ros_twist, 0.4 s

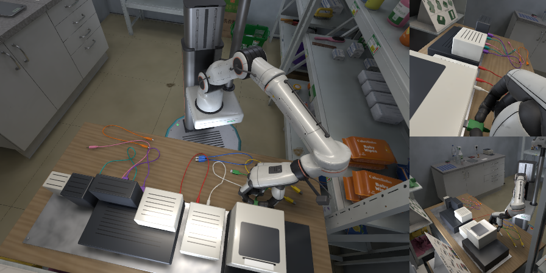R 716 -13 101, 29 -17 -94, -52 -85 0, 2, tips 25 49 155, 26 81 157, 9 64 89, -14 61 80, -31 59 73. Base. Camera 866 -269 810, -54 18 -82, 23 97 5

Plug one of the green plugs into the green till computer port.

twist: {linear: {x: 0.007, y: -0.003, z: 0.000}, angular: {x: 0.00, y: 0.00, z: 0.00}}
gripper: {position: 0.000}
thumb: {thumb_x: 0.000, thumb_y: 0.000, thumb_z: 0.000}
index: {index_x: 0.000, index_y: 0.000, index_z: 0.000}
middle: {middle_x: 0.000, middle_y: 0.000, middle_z: 0.000}
ring: {ring_x: 0.000, ring_y: 0.000, ring_z: 0.000}
little: {little_x: 0.000, little_y: 0.000, little_z: 0.000}
cmd_vel: {linear: {x: 0.000, y: 0.000}, angular: {z: 0.000}}
